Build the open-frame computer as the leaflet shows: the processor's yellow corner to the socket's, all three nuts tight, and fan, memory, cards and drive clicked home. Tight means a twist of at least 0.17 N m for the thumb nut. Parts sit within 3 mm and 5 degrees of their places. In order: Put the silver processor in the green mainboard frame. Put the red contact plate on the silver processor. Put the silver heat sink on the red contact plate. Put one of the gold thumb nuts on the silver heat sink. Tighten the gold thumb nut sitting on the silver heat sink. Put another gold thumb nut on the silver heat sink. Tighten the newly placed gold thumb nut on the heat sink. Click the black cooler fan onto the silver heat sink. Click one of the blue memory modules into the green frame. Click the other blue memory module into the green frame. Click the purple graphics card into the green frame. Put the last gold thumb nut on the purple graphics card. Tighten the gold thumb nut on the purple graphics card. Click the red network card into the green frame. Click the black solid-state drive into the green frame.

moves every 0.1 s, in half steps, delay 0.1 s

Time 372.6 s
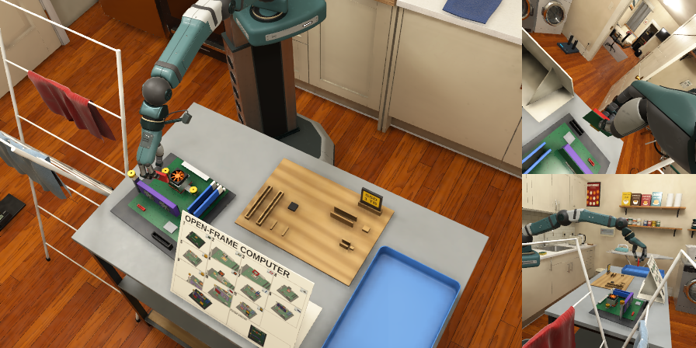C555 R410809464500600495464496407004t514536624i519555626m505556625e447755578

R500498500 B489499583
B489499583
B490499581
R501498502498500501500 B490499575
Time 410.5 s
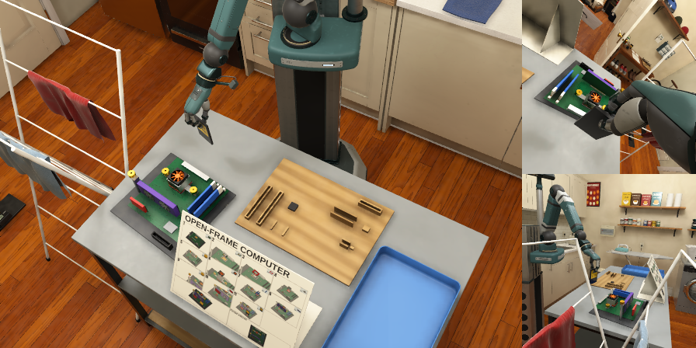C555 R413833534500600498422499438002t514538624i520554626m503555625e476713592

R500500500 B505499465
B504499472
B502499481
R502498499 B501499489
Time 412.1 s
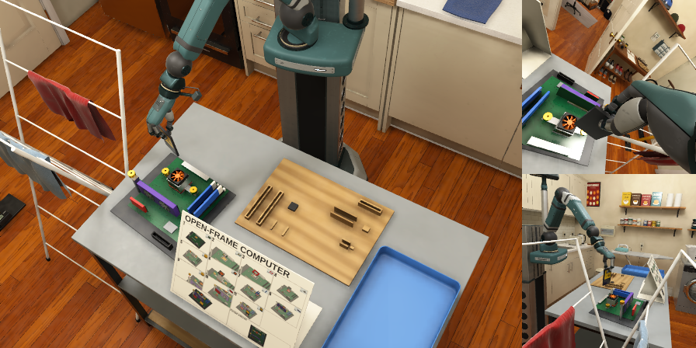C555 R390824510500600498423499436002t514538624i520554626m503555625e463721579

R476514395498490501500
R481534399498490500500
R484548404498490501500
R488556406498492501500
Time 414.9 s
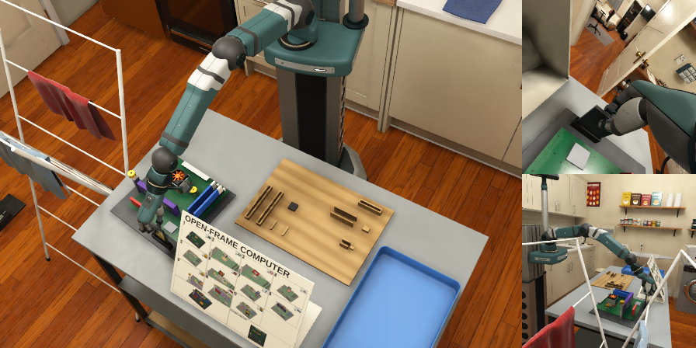C555 R382860452498600494437494423002t515538624i520554626m503555625e447772544

hold
R500510500t503523490i499483492m501493496
R500520500t504533483i499476488m501489494
R500528500t505534483i500475487
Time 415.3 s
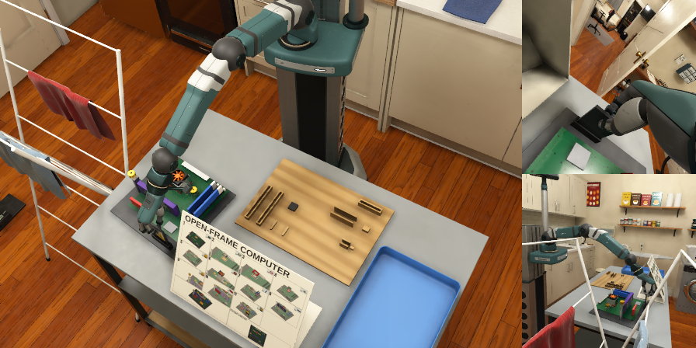C555 R382861452498600493437494423001t514539624i519554626m504555625e447773544

R501534502
R501534502
R501532502t505534483i498476488
R501524502
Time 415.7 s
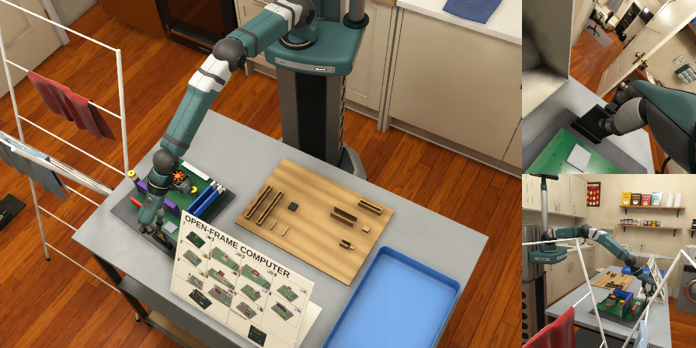C555 R382861452497600493437493423000t515539624i521554626m503555625e447774543

R501514502
R501504502
R501496502
R501496502
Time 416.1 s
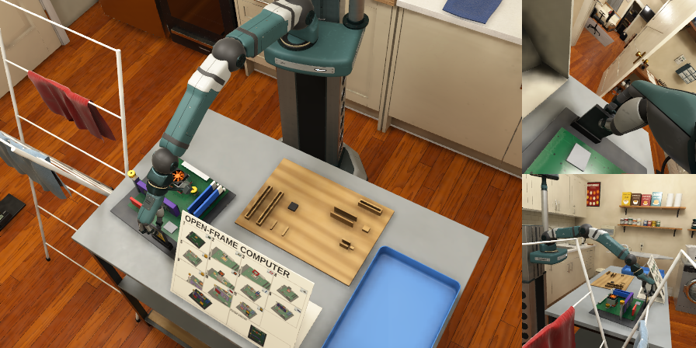C555 R382861452498600494437494423001t516539624i521555626m503555625e447773544

R501496502
hold
Ri498475487m501488494
hold
R501494502
R501490502
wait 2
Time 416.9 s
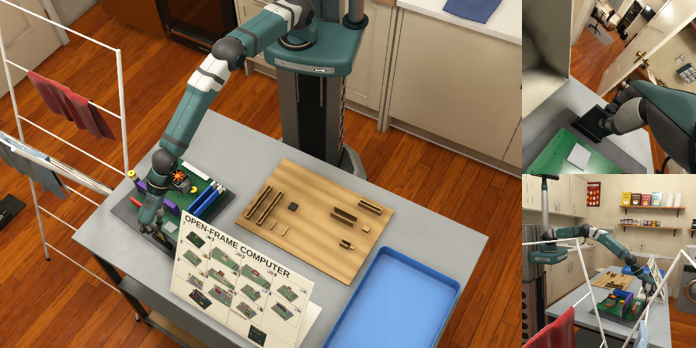C555 R382861452499600494437495423001t515540624i520555626m503555625e447773544

R501494502500500500500
R501498502t503525488i499481491m502490495
Rt501509497i500493498m501497499
R501498502t500499500i499501500m499501500
Rt499497500i498503500m499503500
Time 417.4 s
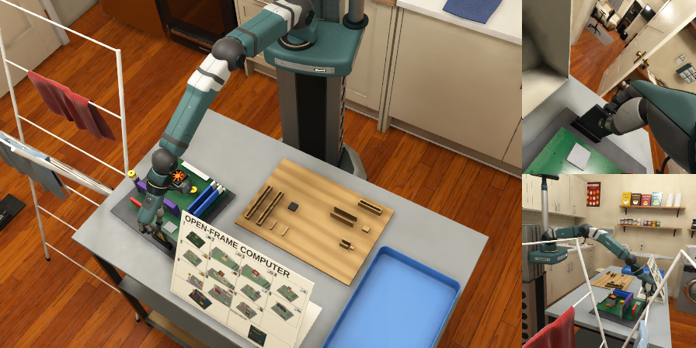C555 R382861452498600494437494423003t516538624i521556627m503557626e447773544

Rt499495499i499504499m499505499
Rt500485500i499515499m500514499
R500500500t500488500i500515498m501512499
Ri500509499m501507500
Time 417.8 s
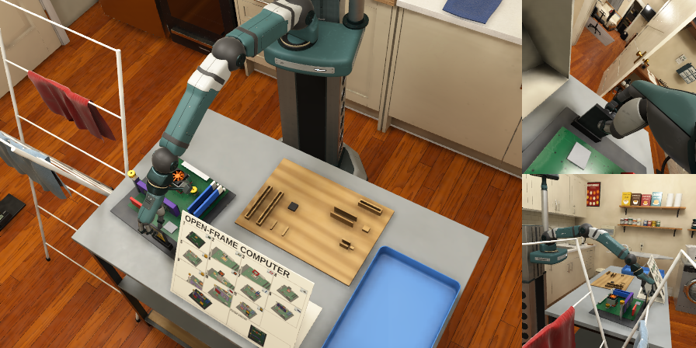C555 R382861452499600494437495423022t515529624i520566626m503567625e447773544

Ri501501500m501501500
Ri501498501
R500496500
R500476500
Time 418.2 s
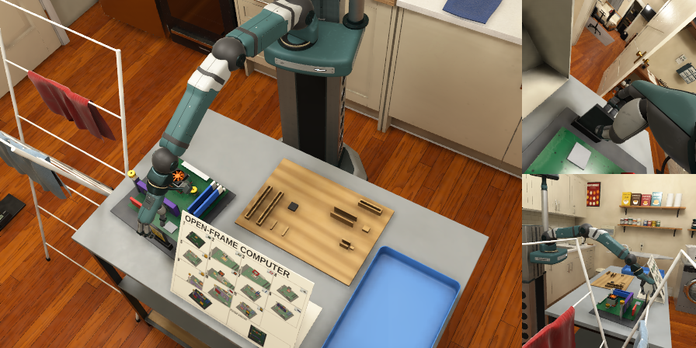C555 R382860452499600494437495423031t515524624i521570626m504570625e447773544

R500456500
R500444500
R501442502t500493501i500506500m500506501
R506442508t500481501i500518500m500518501
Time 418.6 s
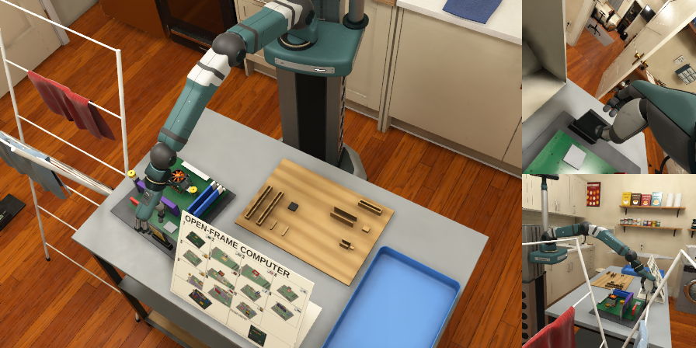C555 R382852452498600494437494423031t515524624i521570626m504570625e448767545

R512440517t500471500i500529500m500529500
R522434530t500471498i500529498m500529499
R529432540
R531438542
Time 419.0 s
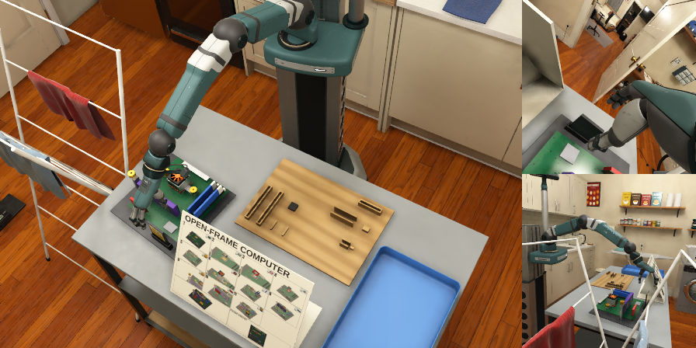C555 R385839457498600494437494423094t515493624i522602625m504602625e452752550

R525450535
R514472520
R504490507
hold
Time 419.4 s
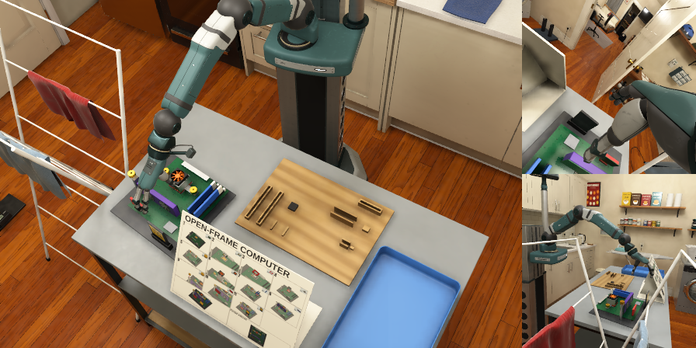C555 R390831463498600494437494423096t515488623i522606624m504606625e455744554

hold
hold
hold
hold
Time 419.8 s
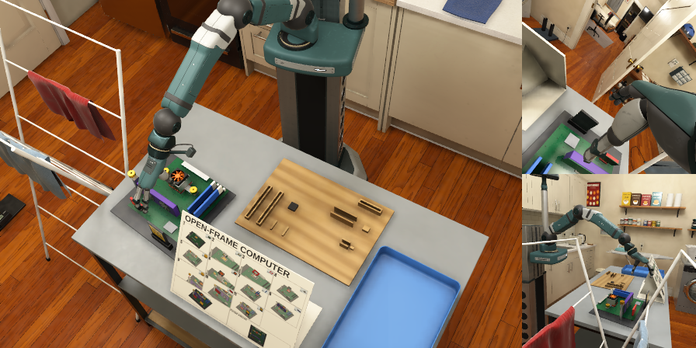C555 R390831463498600494437495423096t515488623i522606624m504606625e455744554

hold
hold
hold
hold
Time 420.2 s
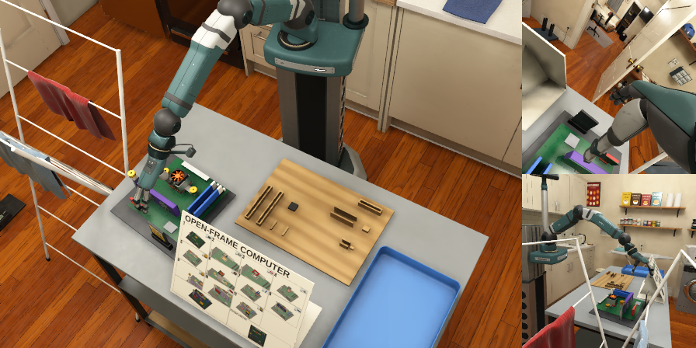C555 R390831463498600494437495423096t515488623i522606624m504606625e455744554

hold
hold
hold
hold
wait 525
done
